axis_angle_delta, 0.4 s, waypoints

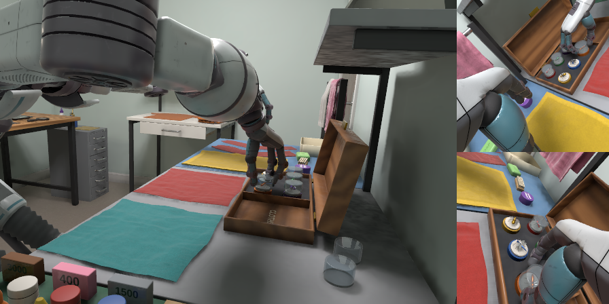R 720 17 839, 0 0 -100, 76 65 0, 41, tips 21 25 153, 30 85 154, 6 88 154. L 678 376 967, 0 0 -100, -77 64 0, 119, tips 22 14 152, 30 -130 154, 6 -130 154. Camera 648 -844 1096, -3 98 -22, 100 5 6

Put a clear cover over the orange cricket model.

right position: 0.0 -0.1 -0.4; gripper: 2.6; thumb: 0.0 0.8 -0.1; index: 0.0 -0.3 -0.1; middle: 0.0 -0.5 -0.1
left position: 0.0 0.0 0.0
